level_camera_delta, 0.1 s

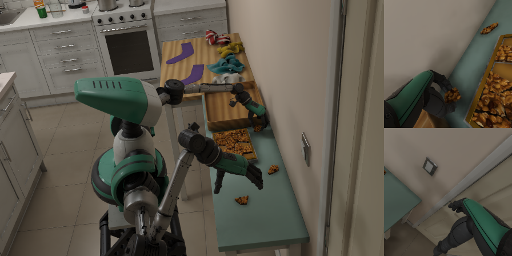R 29 808 919, 3 100 0, 98 -3 17, 96, tips 15 -12 123, 21 106 124, 4 106 125, -13 107 122, -28 104 102. L 188 1192 1779, 3 100 -1, -88 3 47, 29, tips 15 -23 124, 24 -67 126, 6 -68 125, -10 -40 62, -21 -40 56. Base. Camera 1229, -7 54 84, 99 12 0

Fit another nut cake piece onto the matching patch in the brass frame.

R499500500 L498474493500491500484t500497500i500502499m500501499r500500500l500500500 B500500500
